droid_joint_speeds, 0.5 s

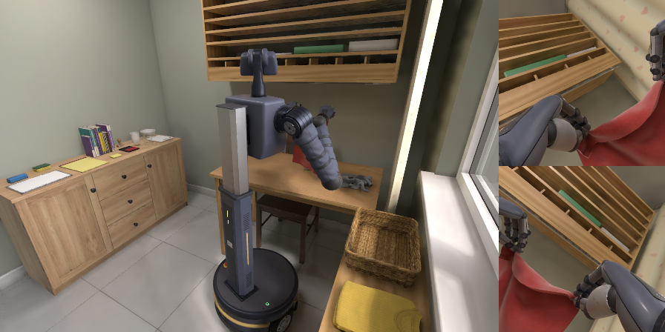R joints 21 21 -29 139 -3 -55 30, 517 -62 470, 79 32 -53, 49 20 85, 0, tips 14 38 124, 21 50 126, 4 50 127, -13 47 122, -28 49 109. L joints 35 50 -43 140 -12 -58 65, 528 130 471, 82 -22 -53, -51 14 -85, 0, tips 13 -44 122, 22 -50 125, 3 -55 126, -13 -47 122, -28 -49 109. Torso joints 762. Base. Camera -761 -918 788, 58 72 -39, 77 -64 -3

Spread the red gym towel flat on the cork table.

[0.01, -0.01, -0.01, 0.00, 0.00, -0.01, 0.00, 1.00, 0.000, 0.000, 0.000, 0.000, 0.000, 0.000, 0.000, 0.000, 0.000, 0.000, 0.000, 0.000, 0.000, 0.000, 0.000, -0.01, 0.01, 0.01, 0.00, 0.00, 0.01, 0.00, 1.00, 0.000, 0.000, 0.000, 0.000, 0.000, 0.000, 0.000, 0.000, 0.000, 0.000, 0.000, 0.000, 0.000, 0.000, 0.000, 0.001, 0.000, 0.000, 0.000]
